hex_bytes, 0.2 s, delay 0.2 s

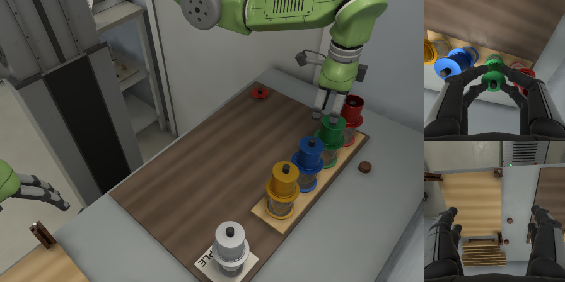R -348 488 277, 0 100 0, 70 0 72, 126, tips 18 -74 147, 18 74 147, -18 74 147, -18 -74 147. L 237 524 566, 0 100 0, 47 0 88, 21, tips 19 19 146, 18 -19 147, -18 -19 146, -18 19 146. Base. Camera 702, -4 73 68, 100 5 0

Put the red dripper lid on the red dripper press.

80080080080080080000080080080080080080080080080080080080098591B843800800800D4F8008008008007EC800800800800800800800800800800
